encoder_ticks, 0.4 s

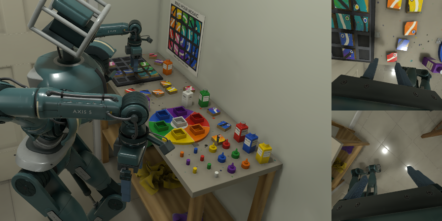R joints 1 130 6 102 131 -88 13, 361 -411 301, 0 0 -100, 0 -100 0, 110. L joints 90 136 -81 121 -86 98 15, 124 555 138, 0 1 -100, 49 -87 -1, 47. Torso joints 328. Base. Camera 513 -1056 923, -11 84 -53, 98 17 7
2064,3531,2116,3209,3538,1046,2196,110,3075,3593,1122,3424,1069,3159,2215,47,328,0,0,2048

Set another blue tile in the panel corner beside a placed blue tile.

2065,3531,2116,3209,3538,1045,2196,110,3052,3491,1077,3448,1050,3099,2383,60,327,0,0,2048
